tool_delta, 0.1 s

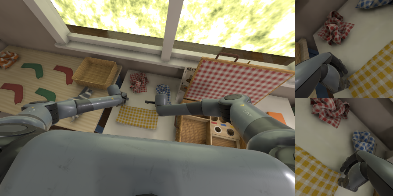R 82 810 312, -4 92 -38, 22 38 90, 17, tips 17 30 124, 25 63 124, 6 63 125, -13 40 66. L -198 811 368, -13 92 -37, -20 -39 -90, 16, tips 17 -30 124, 25 -63 125, 6 -63 125, -13 -40 67. Base. Head 6 63. Camera 1600, 0 89 46, 100 0 0

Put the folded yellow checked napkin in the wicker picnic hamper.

R500512494495500500504t500497500i500503500m500503500r500500499 L500489493505500500503t500503500i500498500m500498500r500500500 B500500500
